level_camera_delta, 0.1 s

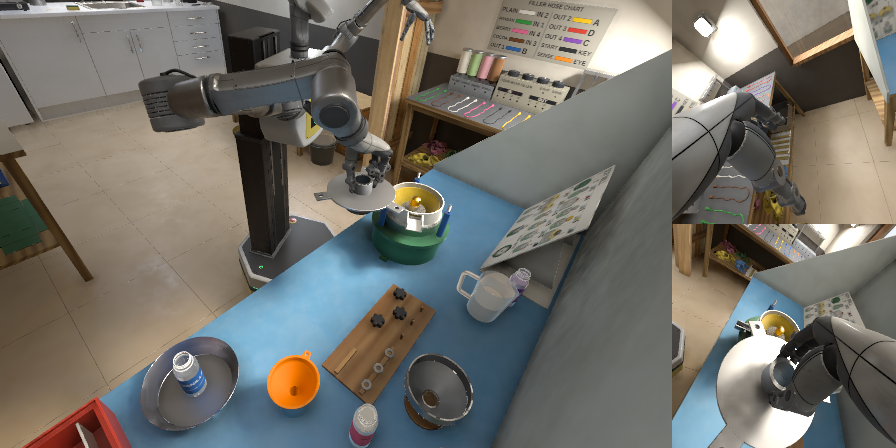R 87 390 610, -1 100 0, 83 1 56, 39, tips 14 22 134, 26 78 135, 7 78 135, -11 46 60. L 378 267 1630, 0 100 0, -95 0 30, 104, tips 9 10 133, 25 -112 135, 7 -113 135, -11 -113 131. Base. Camera 1464, 4 65 76, 100 -7 0

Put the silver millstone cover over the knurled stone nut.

R542494531500501500485t502532490i498483496m500485495r500500500 L500500500500500500500 B500500500
